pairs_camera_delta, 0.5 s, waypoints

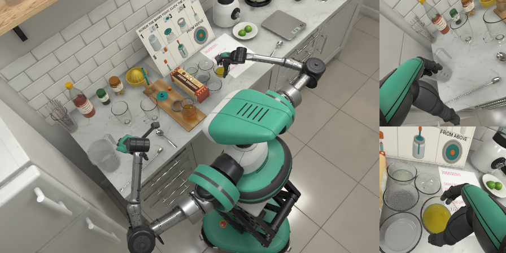R 172 -305 1602, -13 55 82, -22 -82 52, 76, tips 15 0 124, 23 92 125, 6 91 125, -10 43 56, -22 42 51. L -224 100 1252, 12 50 85, 78 49 -40, 96, tips 15 12 123, 21 -106 124, 4 -106 125, -13 -107 122, -28 -104 102. Base. Camera 2229, -12 -50 -85

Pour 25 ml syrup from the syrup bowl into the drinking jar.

R: position x=+11 y=+15 z=+42 rotation rx=+0.2 ry=+0.7 rz=+1.1 grip=-15 thumb thumb_x=+2 thumb_y=+20 thumb_z=+0 index index_x=+0 index_y=-12 index_z=+0 middle middle_x=+0 middle_y=-10 middle_z=-1 ring ring_x=+0 ring_y=+0 ring_z=+0 little little_x=+1 little_y=-1 little_z=+1 | L: position x=+0 y=+0 z=+0 | base forward=+0 left=+0 turn_left=+0.0
